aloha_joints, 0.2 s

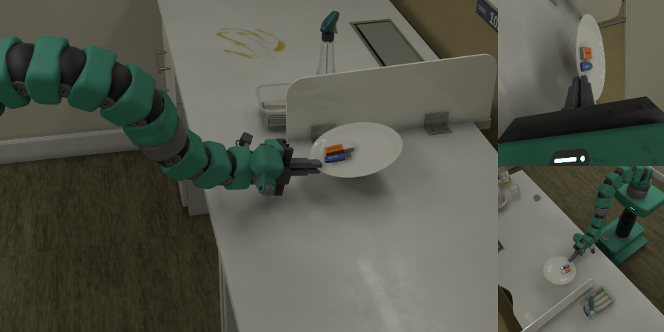R joints -30 19 25 24 -22 -18 72, 808 145 808, 96 18 -22, 22 4 97, 3. Torso joints 223. Camera 412 -1274 1778, 15 82 -55, 98 -18 -1
[-0.522, 0.334, 0.441, 0.425, -0.383, -0.313, 1.256, 0.03, 0.223]

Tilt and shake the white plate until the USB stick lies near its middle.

[-0.520, 0.320, 0.445, 0.426, -0.351, -0.282, 1.226, 0.00, 0.223]
